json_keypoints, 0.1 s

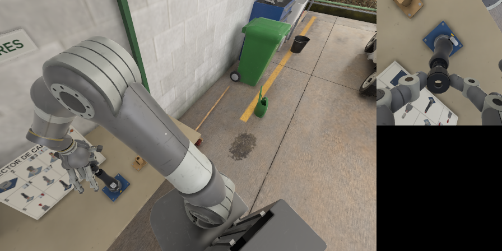R 475 313 264, 0 0 -100, -91 42 0, 29, tips 0 -29 175, 30 96 176, 0 24 177, -30 94 176. Base. Camera 1 115 943, 50 -34 -80, -57 -82 0
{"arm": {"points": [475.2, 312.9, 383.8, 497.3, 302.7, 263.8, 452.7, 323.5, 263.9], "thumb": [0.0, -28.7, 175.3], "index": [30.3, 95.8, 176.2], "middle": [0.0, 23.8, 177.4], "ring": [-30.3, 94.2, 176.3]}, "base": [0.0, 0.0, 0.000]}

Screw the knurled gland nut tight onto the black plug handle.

{"arm": {"points": [475.0, 312.6, 381.1, 490.5, 305.6, 261.0, 459.0, 320.3, 261.1], "thumb": [0.0, -17.4, 171.7], "index": [30.3, 95.7, 176.3], "middle": [0.0, 7.0, 171.5], "ring": [-30.3, 94.1, 176.3]}, "base": [0.1, 0.0, 0.000]}
